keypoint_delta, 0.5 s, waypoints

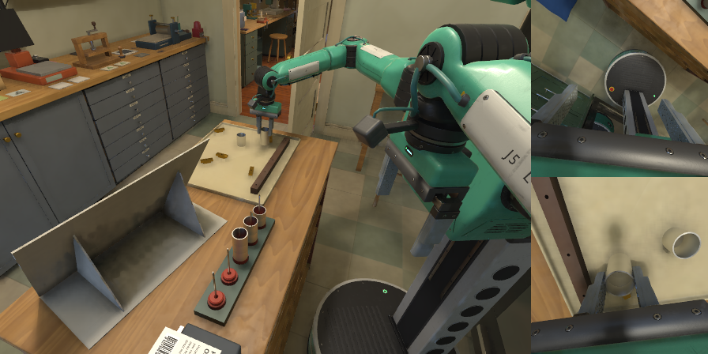R 15 536 1011, 0 100 0, -93 0 36, 35. L 203 284 296, 0 100 0, -7 0 100, 110. Base. Camera 614, 2 60 80, 100 -3 0

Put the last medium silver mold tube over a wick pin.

R510441402492499503510499496 L501500499499500501499500501 B500500500
